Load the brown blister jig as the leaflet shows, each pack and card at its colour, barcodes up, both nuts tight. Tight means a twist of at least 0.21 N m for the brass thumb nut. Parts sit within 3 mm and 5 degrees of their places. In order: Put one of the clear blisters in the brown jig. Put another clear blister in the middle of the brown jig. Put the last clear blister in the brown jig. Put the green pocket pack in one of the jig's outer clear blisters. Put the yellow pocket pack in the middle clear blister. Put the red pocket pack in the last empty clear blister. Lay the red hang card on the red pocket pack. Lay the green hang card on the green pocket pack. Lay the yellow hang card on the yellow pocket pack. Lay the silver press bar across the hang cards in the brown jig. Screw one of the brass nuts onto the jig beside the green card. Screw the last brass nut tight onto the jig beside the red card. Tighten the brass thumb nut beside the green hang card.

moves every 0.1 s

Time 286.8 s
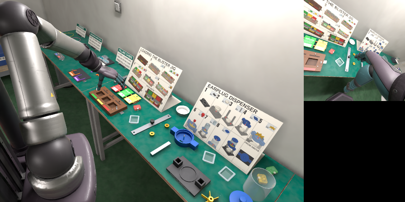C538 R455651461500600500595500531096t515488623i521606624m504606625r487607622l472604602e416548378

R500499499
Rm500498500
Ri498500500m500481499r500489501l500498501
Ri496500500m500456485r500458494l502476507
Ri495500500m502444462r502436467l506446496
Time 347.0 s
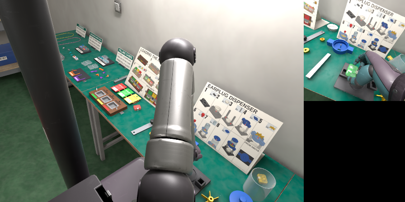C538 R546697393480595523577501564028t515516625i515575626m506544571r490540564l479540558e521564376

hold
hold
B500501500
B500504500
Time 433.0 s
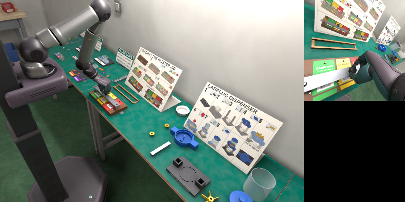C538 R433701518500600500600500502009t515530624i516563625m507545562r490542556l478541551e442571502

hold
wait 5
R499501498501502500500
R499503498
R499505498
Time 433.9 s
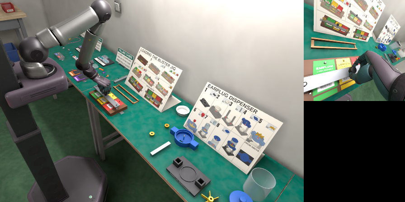C538 R433702518500600500600500500009t515530624i516563625m507545562r490542556l478541551e442572502

R500505499500501501500
R500506499
R500506499
R500506499500500500500
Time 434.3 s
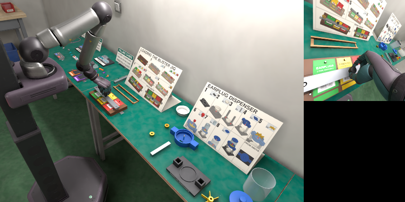C538 R433704518499600500600501499009t515530624i516563625m507545562r490542556l478541551e443574503

R500505499
R500506499e503509500
R500506498
R500506498
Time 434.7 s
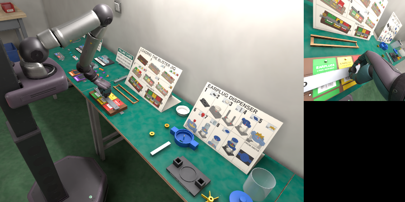C538 R433707518499600500600501500009t515530624i516563625m507545562r490542556l478541551e444576503

R500504499
hold
hold
hold
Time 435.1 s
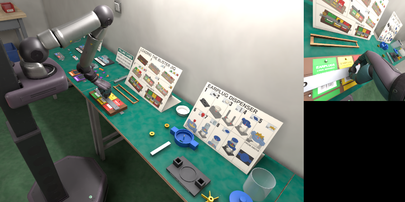C538 R433708518499600500600501499009t515530624i516563625m507545562r490542556l478541551e444578504

R499500499t502528489i504475490r500501499
Rt502525492i503479493m499499503r500501500
Rt500505500i502500501m499497522r500500501
Rt500477502i504526502m498514550r500497503l500500501
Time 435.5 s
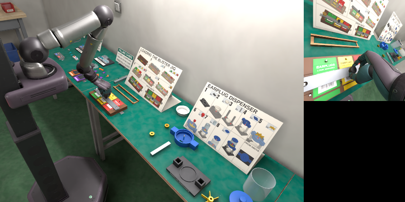C538 R433707518499600500600501500009t515529625i517566626m506541575r490543557l478541551e444578504

Rt499464500i505532501m499547558r500499505l500499503
Rt500460498i505535498m500564540r500498507l500499504
Ri505520496m501553515r500499506
Ri503510497m502543506r500499505l501498504
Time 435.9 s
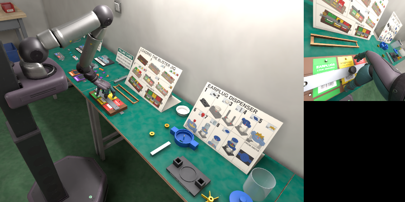C538 R433708518499600500600501500096t515490624i523603625m506602626r490540564l478540555e444578504

R500501499m501511499r500500502
Rm500501500r500500502l501499503
Ri500501500
Rm500498500
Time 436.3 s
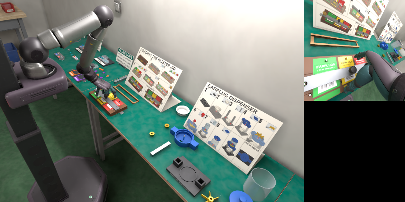C538 R433708518499600500600501500096t515488623i524606624m506607625r490540566l479539559e444578504

Rl500500501
hold
R500499499t500508501i500496501m500495500
R503496496500499500500t500517501i500488501m500487500
R507492493500498500500t500516501i500487501m500487500
R518491483500492500500t500513500i500488500m500488500
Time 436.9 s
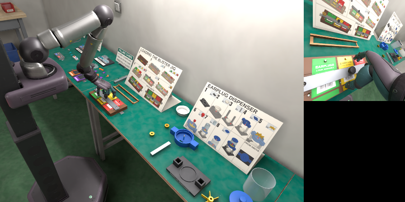C538 R434707518499600500600501500078t515502624i523595626m506596625r490540566l479539559e444577503

R530493474501485500500t500514500i500489500m500488500
R544496462501475499500t500515500i500489500m500488500
R553498453501466499500t500508500i500489500m500488500e527485437
R556499448500461499500t500504500i500489500m500488500e528484422
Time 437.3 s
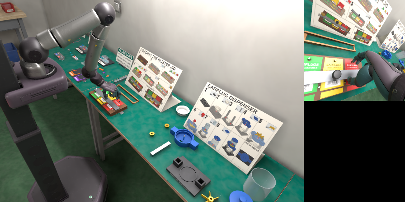C538 R446705508500600501597500524049t515517624i523581626m506581625r490540566l479539559e450571490

R556499447500459500500t500502500i500495500m500495500
R554499448500460500500i500495500m500495500
R551499450500463500500t500503500m500498500
R548499453500467499500t500503500i500496500m500497500r500500499
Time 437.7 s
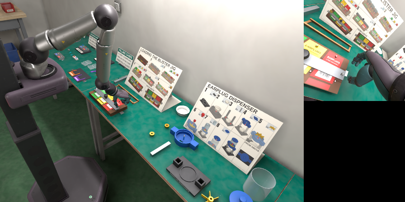C538 R464705491499600501577500564040t515519624i523574626m506574625r490540566l479539559e455567462

R543500457500472499500t500500499i500499500m500499500
R542499460500479499500t500501500
R547500456m500501500e492511428
R556499449500494499500e493511448
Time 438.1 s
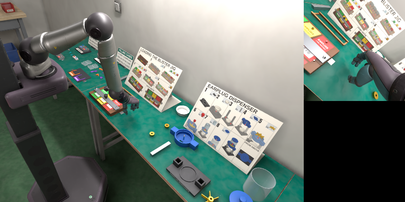C538 R478705477499600501558500582037t515520624i523573626m506573625r490540566l479539559e454568435

R561500444e498510474
R560500444e503510497
R554501450e507512509
R547502457e509516510
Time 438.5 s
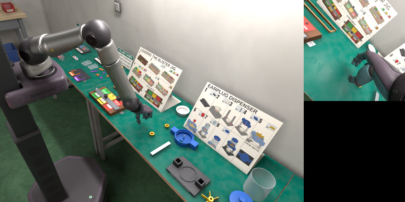C538 R498706459500600501556499583037t515521624i523573626m506574625r490540566l479539559e454572430

R539504465e509518508
R530507472e508520503
R520510481e506519501
R511510489e504515499
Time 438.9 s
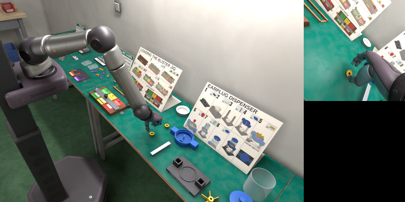C538 R509708448500600501556500583037t515521624i523573626m506574625r490540566l479539559e457578431

R504507495e503510499
R501503498e501504499
Re500501500
hold
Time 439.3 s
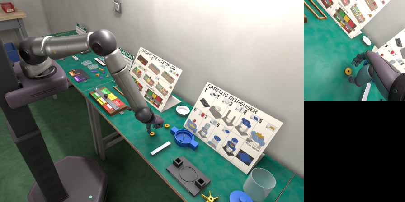C538 R510710447500600501556500583037t515521624i523573626m506574625r490540566l479539559e457581431

hold
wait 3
R498499501
hold
hold
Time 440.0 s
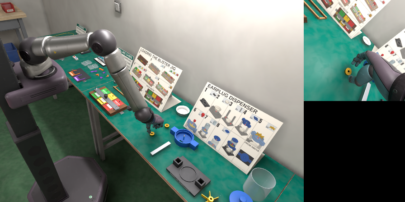C538 R510710447500600500556500583037t515521624i523573626m506574625r490540566l479539559e457581431

hold
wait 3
R499504500
R499510501
R499518501
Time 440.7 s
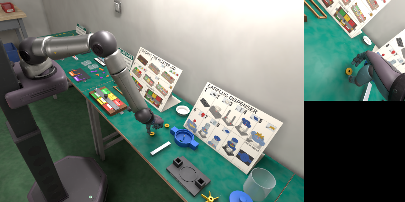C538 R510712447500600500556500583037t515521624i523573626m506574625r490540566l479539559e458582431

R499521501499500500500
R498519500
R499514500
R499508500
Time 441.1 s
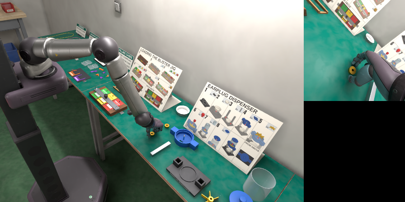C538 R510718447500600500556501583037t515521624i523573626m506574625r490540566l479539559e459587431

R499504500
R499501500e499502495
Re499501495
hold
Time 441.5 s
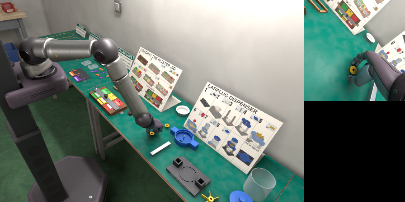C538 R510719447500600500556501583037t515521624i523573626m506574625r490540566l479539559e459589430

hold
hold
Rt500511500i500489500m500488500
Rt500504500i500497500m500498500
Rt500503500i500495500m500497500
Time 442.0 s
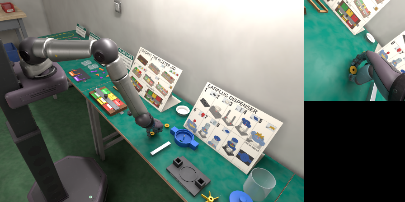C538 R510719447500600500556501583025t515527624i524567626m506567625r490540566l479539559e459589430

Rt500501500i500495500m500495500
Rt500506499i500494499m500495499
Rt501513497i499492498m500493498r500500497l500500498
Rt502518495i499492497m500494497l501500497
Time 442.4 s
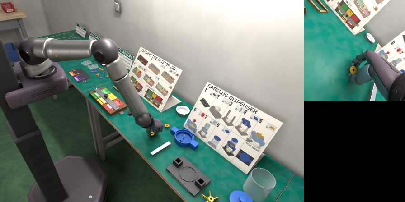C538 R510719447500600500556500583022t515527624i524564626m506565625r490540565l479539559e459589430

Rr500500497
Rt502517495i499490497m500493497r500500497l501501497
Rr500500497
Rr500500497l500500498
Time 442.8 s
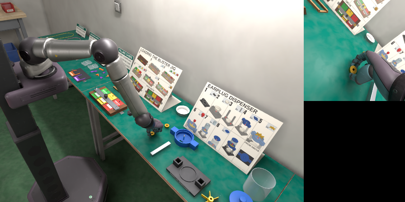C538 R510719447500600500556500583020t515529624i524564625m507564625r491540561l479540555e459589430

Rr500500497l500500498
hold
hold
R498491500m499493498r499501498l500501498
R497483501500498500500
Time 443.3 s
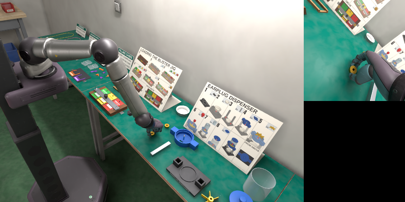C538 R510719447500600500556500583020t515529624i525564625m506564625r491540558l479540553e459588430

R492471506500492500500
R485462513500485500500
R472458526500475500500r500502499l500501499
R458460538500466500500e492461523
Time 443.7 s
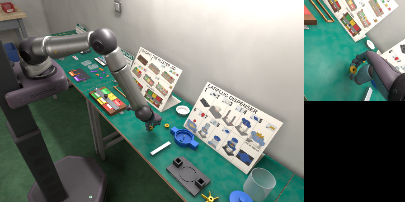C538 R507708451500600500544500590020t515529624i525564625m506564625r490541557l479541551e457578434

R447467548500459500500e493466528
R441475552500455501500e494472532
R439483555500454501500
R438489556500453501500
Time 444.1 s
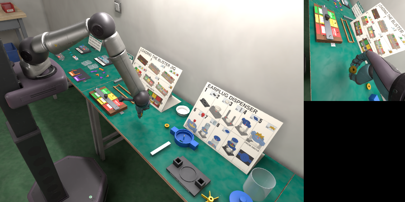C538 R490699467500600499498501600020t515529624i525564625m506564625r490542556l478542551e455568444

R437493557500453501500e497489546
R436496557500453501500e496492548
R438498555500458501500
R442499551500464500500
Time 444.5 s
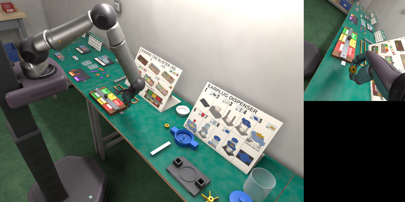C538 R470697487500600499448501586020t515529624i525564625m506564625r490542556l478542551e454564459

R448499546500474500500
R453499542500483500500e491495532
R450499545500491501500e491495527
R444499550e491496526
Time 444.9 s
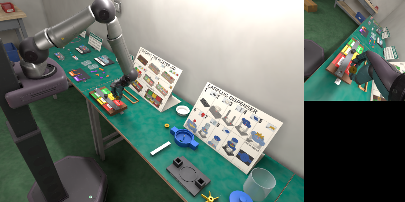C538 R454697502500600499429501571020t515529624i525564625m506564625r490542556l478542551e452562471

R438499556e490496529
R435499558e489498531
R435499558e489501532
R437500555
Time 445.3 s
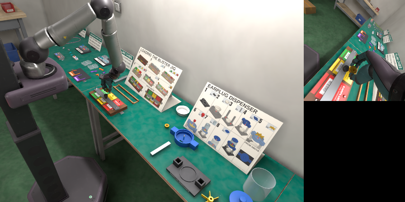C538 R434697522500600499428501570020t515529624i525564625m506564625r490542556l478542551e448561481

R442503550501500500500
R449506544
R459511536
R469515528e501523519
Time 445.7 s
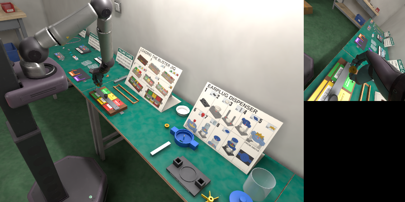C538 R417699538500600499428501570020t515529624i525564625m506564625r490542556l478542551e446565492

R480517518e505524512
R488516509e506522507
R495511503e505514503
Re503508501
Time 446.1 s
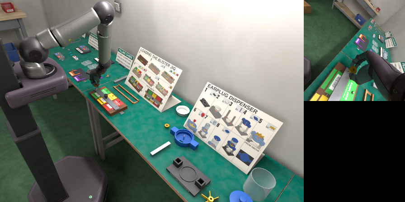C538 R412705543500600499428500570020t515529624i525564625m506564625r490542556l478542551e447572495

hold
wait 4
R500499498
hold
hold
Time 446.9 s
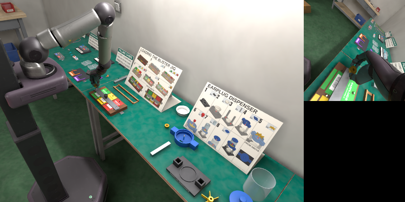C538 R412705543500600499428500570020t515529624i525564625m506564625r490542556l478542551e448572495

hold
hold
R500500499
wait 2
R500500498i497490497m501493497r500501500
R500501498
R500503498
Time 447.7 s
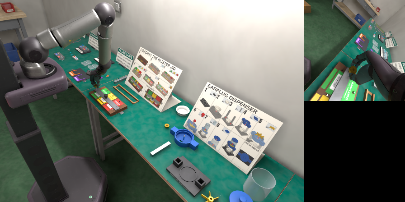C538 R412706542500600499428500570020t515529624i523564625m507564625r490543556l478542551e448573495

R500504498
R499505498
R500505499
R499505499
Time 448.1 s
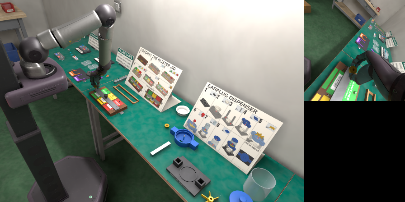C538 R412707542500600500428500570020t515529624i523564625m507564624r490543556l478542551e449574494

R500499499
hold
hold
hold
